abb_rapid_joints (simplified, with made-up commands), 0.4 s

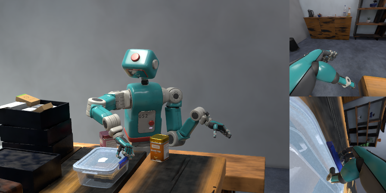R joints 109 42 -104 59 -73 43 131, 532 -220 83, 30 -27 -91, 61 79 -4, 15, tips 10 12 72, 11 45 72, 4 29 48, -7 26 42, -14 26 38. L joints 21 -5 26 140 -19 -86 68, 355 293 77, 77 -3 -63, -2 -100 1, 63, tips 10 8 81, 14 -69 82, 3 -70 83, -8 -70 80, -19 -69 68. Torso joints 157. Camera 2145 -579 706, -94 26 -22, 27 96 -2
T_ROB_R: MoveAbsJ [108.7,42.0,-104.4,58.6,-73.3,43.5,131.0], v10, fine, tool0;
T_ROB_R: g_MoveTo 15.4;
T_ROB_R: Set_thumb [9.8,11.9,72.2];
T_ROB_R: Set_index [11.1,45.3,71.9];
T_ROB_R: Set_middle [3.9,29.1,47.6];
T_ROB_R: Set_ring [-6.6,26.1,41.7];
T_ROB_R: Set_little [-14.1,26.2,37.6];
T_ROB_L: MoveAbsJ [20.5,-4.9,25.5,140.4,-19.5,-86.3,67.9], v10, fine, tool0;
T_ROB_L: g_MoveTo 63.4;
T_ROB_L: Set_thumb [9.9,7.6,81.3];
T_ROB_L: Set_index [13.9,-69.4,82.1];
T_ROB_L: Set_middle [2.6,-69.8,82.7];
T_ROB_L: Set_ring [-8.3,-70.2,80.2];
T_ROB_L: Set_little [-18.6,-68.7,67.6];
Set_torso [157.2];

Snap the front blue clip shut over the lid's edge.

T_ROB_R: MoveAbsJ [107.3,44.2,-102.5,60.5,-71.7,40.3,130.0], v30, fine, tool0;
T_ROB_R: g_MoveTo 0.4;
T_ROB_R: Set_thumb [15.0,41.6,55.6];
T_ROB_R: Set_index [17.0,20.8,55.2];
T_ROB_R: Set_middle [3.9,29.1,44.4];
T_ROB_R: Set_ring [-6.6,26.1,38.9];
T_ROB_R: Set_little [-13.9,26.2,35.3];
T_ROB_L: MoveAbsJ [20.5,-4.9,25.5,140.3,-19.5,-86.2,67.9], v10, fine, tool0;
